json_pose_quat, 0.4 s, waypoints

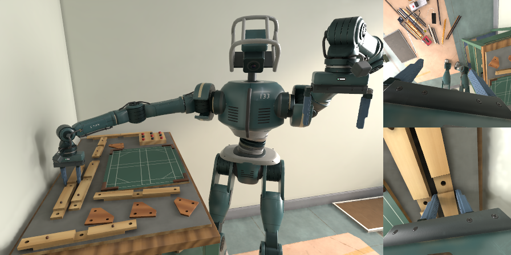R 440 -685 29, 2 -1 -100, 50 -87 2, 42. L 511 234 366, 0 0 -100, 0 -100 0, 110. Base. Camera 1185 81 529, -92 -29 -28, -30 95 -1
{"right": {"position": [0.440, -0.685, 0.029], "rotation": [0.009, 0.966, 0.260, 0.008], "gripper": 0.042}, "left": {"position": [0.511, 0.234, 0.366], "rotation": [0.000, -1.000, 0.000, -0.001], "gripper": 0.110}, "base": [0.000, 0.000, 0.000]}

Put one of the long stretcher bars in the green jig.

{"right": {"gripper": 0.002}}
